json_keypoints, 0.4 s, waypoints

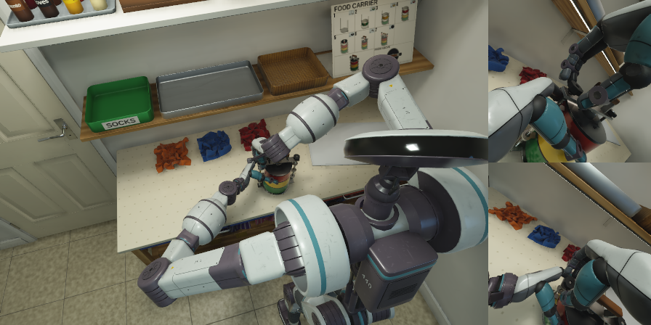R 532 147 1019, -1 -2 -100, 100 0 -1, 41, tips 21 27 153, 34 88 154, 9 89 155. L 526 89 935, -13 -96 -26, -99 13 0, 116, tips 21 11 153, 30 -127 154, 6 -124 155. Base. Camera -160 389 2036, 56 -14 -81, -27 -96 -2
{"right": {"points": [532.9, 149.3, 1139.4, 501.6, 147.3, 1019.6, 562.8, 147.1, 1019.2], "thumb": [21.4, 26.9, 153.3], "index": [33.6, 88.1, 154.2], "middle": [9.4, 89.1, 154.7]}, "left": {"points": [541.4, 204.4, 966.0, 458.7, 98.5, 935.0, 593.4, 80.5, 935.3], "thumb": [21.3, 10.6, 152.8], "index": [29.6, -127.0, 154.4], "middle": [6.2, -124.4, 154.9]}, "base": [0.0, 0.0, 0.000]}

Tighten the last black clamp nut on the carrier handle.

{"right": {"points": [532.7, 146.9, 1140.3, 508.9, 126.0, 1020.6, 554.7, 166.6, 1020.0], "thumb": [21.5, 26.5, 153.4], "middle": [9.4, 89.3, 154.7]}, "left": {"points": [541.5, 204.1, 965.7, 465.8, 97.3, 934.8, 586.1, 81.0, 934.9], "thumb": [20.8, -13.6, 156.9], "index": [29.1, -116.4, 157.4], "middle": [6.1, -111.9, 155.6]}}
